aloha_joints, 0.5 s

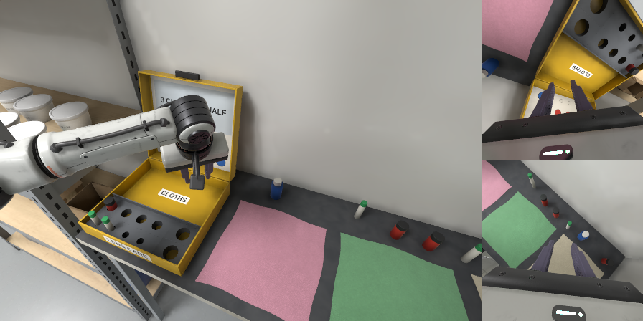R joints 131 119 -115 114 -95 84 -18, 345 -525 155, 40 12 -91, 28 -96 0, 44. L joints 77 27 -81 93 53 -92 85, 577 139 121, 41 16 -90, -36 93 0, 41. Torso joints 373. Base. Head 3 41. Camera 154 4 550, 75 4 -66, 5 -100 0
[1.348, 0.464, -1.413, 1.625, 0.925, -1.606, 1.486, 0.32, 2.280, 2.071, -2.014, 1.983, -1.655, 1.466, -0.315, 0.34, 0.373, 0.000, 0.000, 0.000, 0.051, 0.720]

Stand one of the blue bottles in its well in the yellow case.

[1.384, 0.284, -1.437, 1.477, 0.964, -1.478, 1.217, 0.38, 2.280, 2.072, -2.017, 1.982, -1.656, 1.463, -0.318, 0.34, 0.374, 0.000, 0.000, 0.000, 0.050, 0.720]
